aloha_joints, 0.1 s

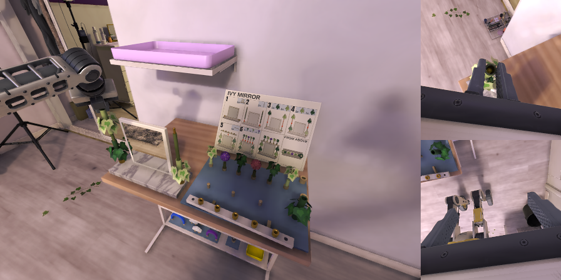R joints 140 56 -109 96 -61 110 -140, 387 -300 413, 0 0 -100, 0 -100 0, 110. L joints 92 77 -84 89 54 -80 -115, 503 571 264, 40 51 -76, 79 -62 0, 17. Torso joints 345. Base. Head 21 35. Camera 122 32 516, 77 29 -57, 36 -93 0
[1.604, 1.339, -1.466, 1.557, 0.944, -1.402, -2.008, 0.16, 2.437, 0.981, -1.900, 1.668, -1.059, 1.926, -2.442, 1.00, 0.345, 0.000, 0.000, 0.000, 0.367, 0.610]

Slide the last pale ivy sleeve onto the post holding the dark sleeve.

[1.551, 1.347, -1.483, 1.567, 0.926, -1.346, -1.965, 0.12, 2.437, 0.981, -1.900, 1.668, -1.059, 1.926, -2.442, 1.00, 0.345, 0.000, 0.000, 0.000, 0.365, 0.610]
